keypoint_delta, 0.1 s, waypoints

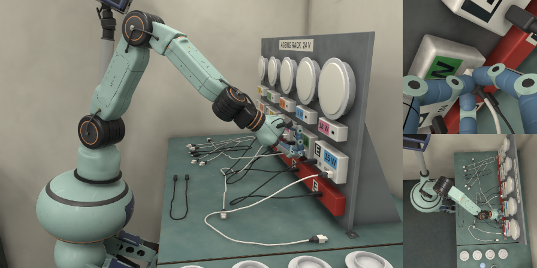R 274 309 841, 81 58 6, -58 82 -6, 3, tips 0 -3 139, 12 5 144, -12 4 144. Base. Camera 1252, -1 29 96, 100 4 0

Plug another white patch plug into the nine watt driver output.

R499501500497504500503496500t500506497i479490486m522490486 B500500500
